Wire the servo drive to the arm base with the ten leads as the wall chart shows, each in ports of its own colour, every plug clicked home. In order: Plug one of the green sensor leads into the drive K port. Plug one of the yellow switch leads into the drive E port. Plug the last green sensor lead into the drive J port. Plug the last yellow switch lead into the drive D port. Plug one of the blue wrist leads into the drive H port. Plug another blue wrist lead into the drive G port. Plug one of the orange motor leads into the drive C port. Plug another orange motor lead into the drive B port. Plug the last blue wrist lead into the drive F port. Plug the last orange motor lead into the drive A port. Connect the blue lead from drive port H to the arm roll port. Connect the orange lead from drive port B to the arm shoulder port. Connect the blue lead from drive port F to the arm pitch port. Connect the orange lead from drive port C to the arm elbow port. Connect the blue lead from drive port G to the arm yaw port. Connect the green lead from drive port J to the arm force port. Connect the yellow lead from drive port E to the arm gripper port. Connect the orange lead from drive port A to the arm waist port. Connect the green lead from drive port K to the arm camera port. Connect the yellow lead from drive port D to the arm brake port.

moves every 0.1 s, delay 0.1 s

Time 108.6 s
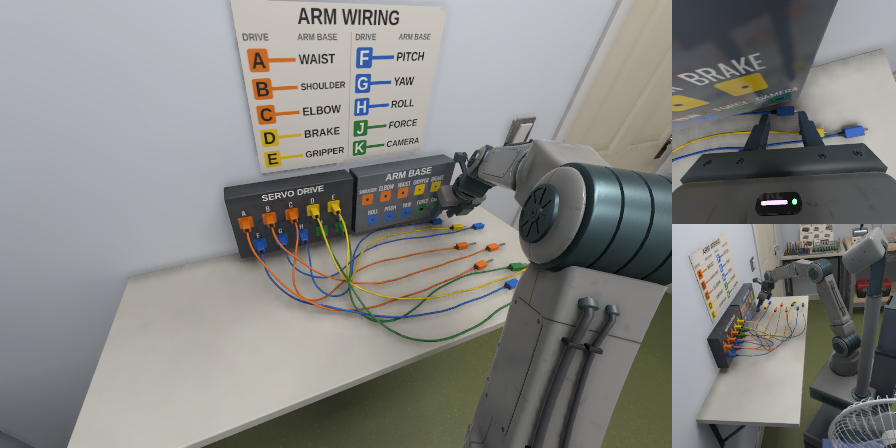C536 R579609413492586550599500516041e561537301 E506536

R500511505499502500500
R500512502
R500512501
R500511502
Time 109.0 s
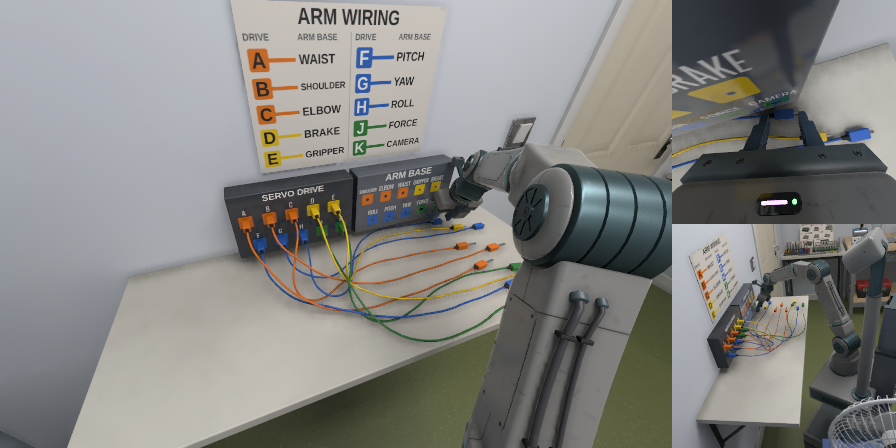C536 R579614415493587549599500514041e561539304 E506536

R500507501
hold
hold
R500499500500500500460
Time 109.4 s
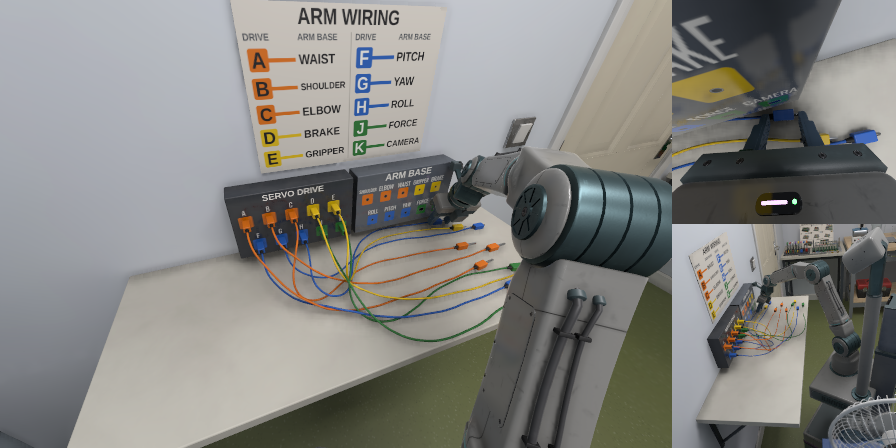C536 R579616415493587549599500514041e562539304 E506536

hold
hold
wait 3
R501492497
R503485492
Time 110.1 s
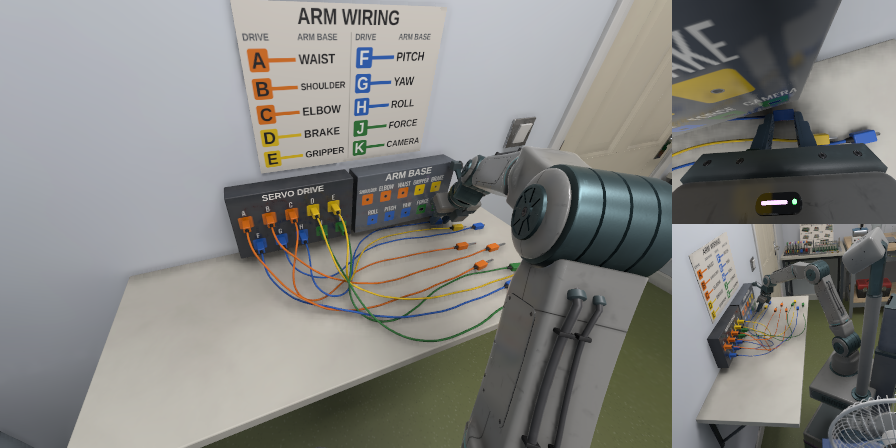C536 R579615415493587549599500514029e561539304 E506536

R506486483
R508494476500499500500
R509499472
R509500471
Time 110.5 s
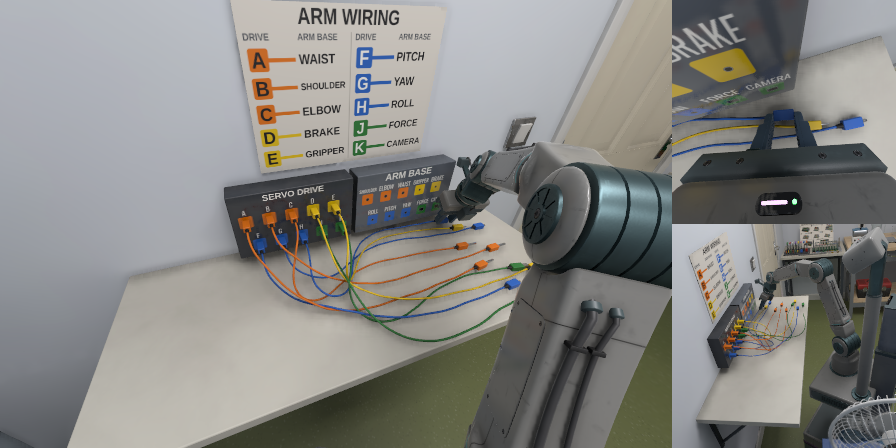C536 R581611409493587549599500514029e561536298 E506536

R509503472501500500500
R509506475
R506510484
R503512494499499500500
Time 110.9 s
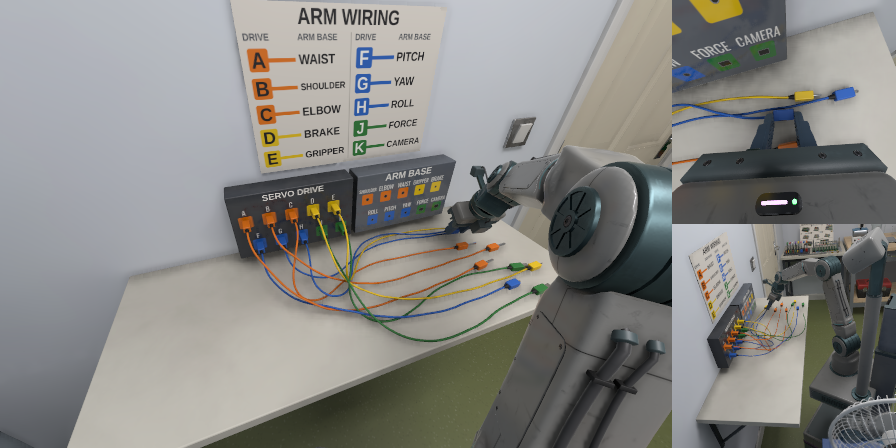C536 R585612398493586551599500514029e560532290 E506536

R501509499
R500504500500500500512
hold
hold
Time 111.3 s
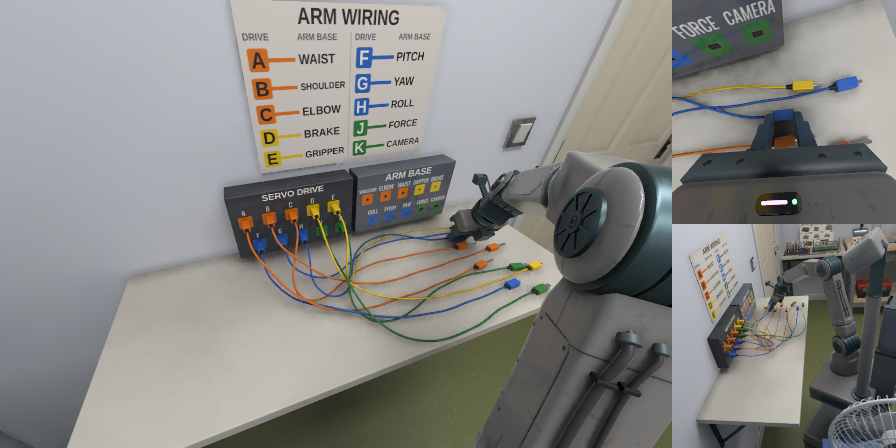C536 R586616396493586550599500515029e560533290 E506536

hold
hold
hold
R500498499
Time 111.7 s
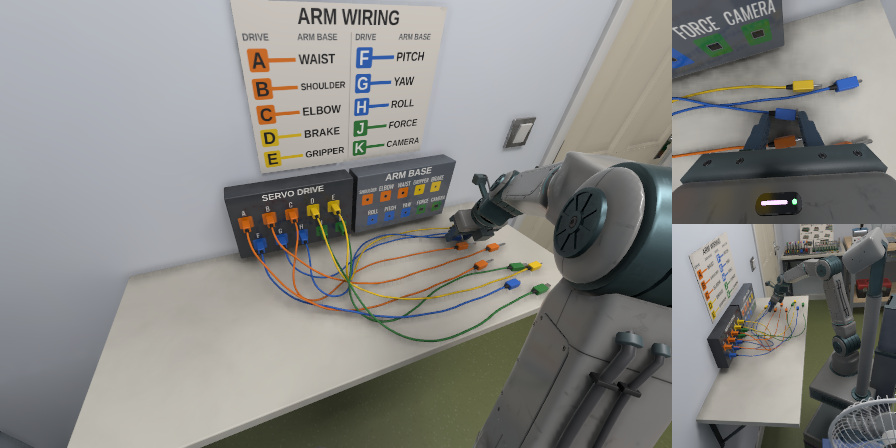C536 R586616396493586550599500515041e560533290 E506536

R500490497500502500500
R501482495500505500500
R500481496500513500500
R500488498500522500496
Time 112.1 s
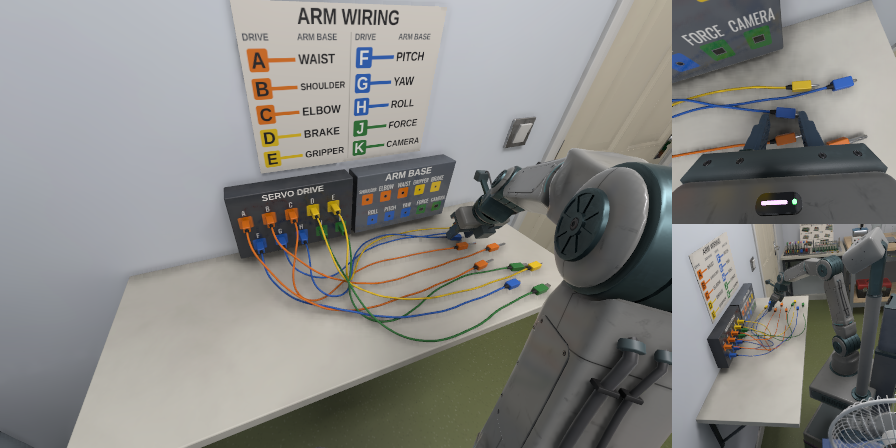C536 R586612395494586551599500512041e559532288 E506536

R498493500500528500500
R498495500500530500500
R499496501500531500500
R499497501500531500496
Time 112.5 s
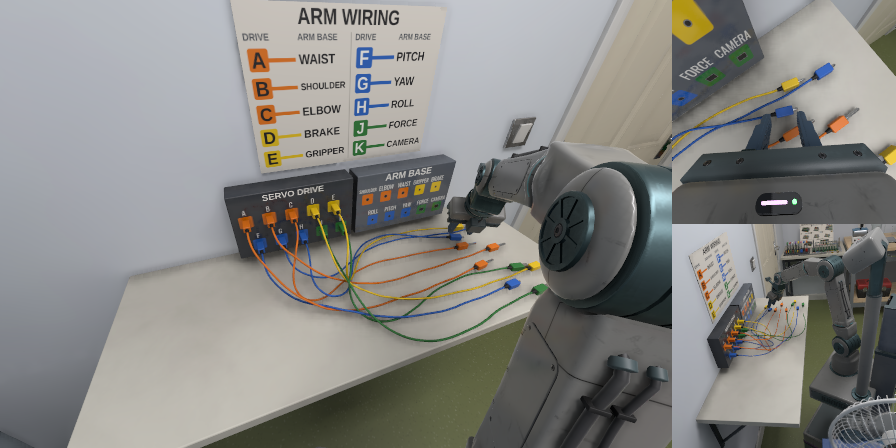C536 R585607394515586549596500471037e551530286 E506536

R499498501500531500500
R498498501500532500500
R498499501500532500500
R498500501500531500496
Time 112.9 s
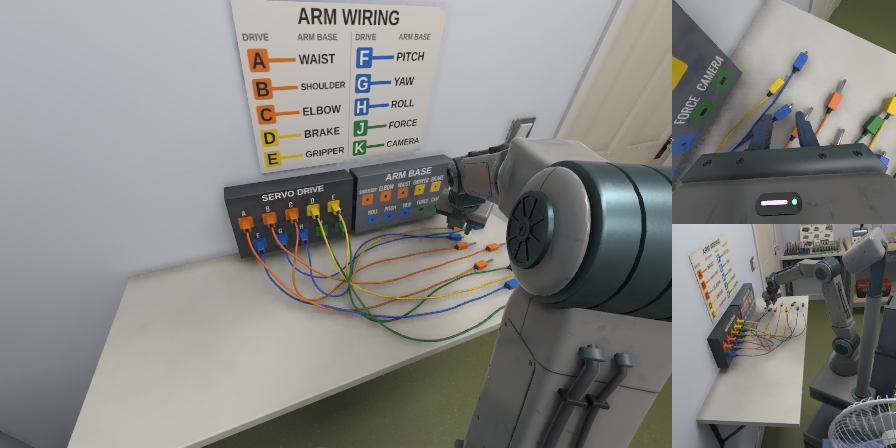C536 R584607395534586538574501432033e547531291 E506536

R499501501500531500500
R498501501500530500500
R498502501500528500500
R498503501500524500500
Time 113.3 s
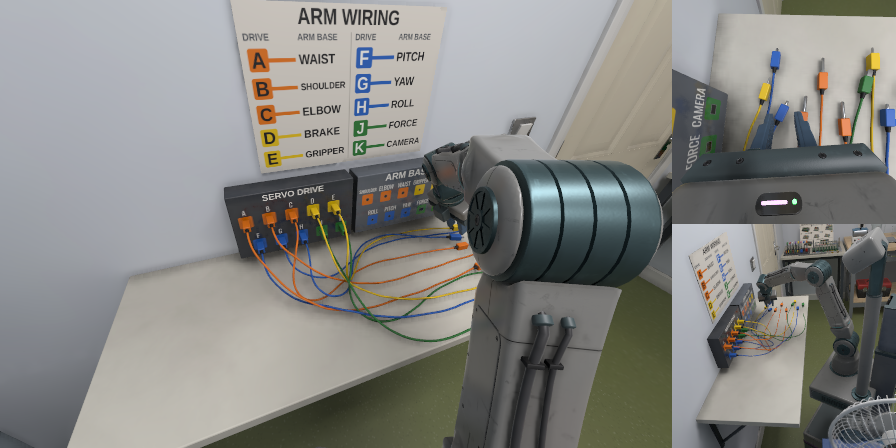C536 R583607395546586520538501408029e544535300 E506536

R498503502500518500500
R498503502500511500497
R499504502500506500500
R499504503
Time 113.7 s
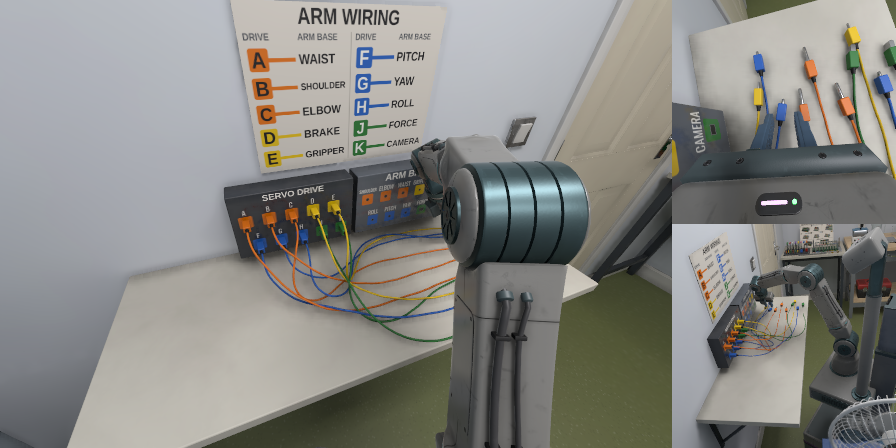C536 R583608396549587510517501401026e542537305 E506536

hold
hold
hold
hold
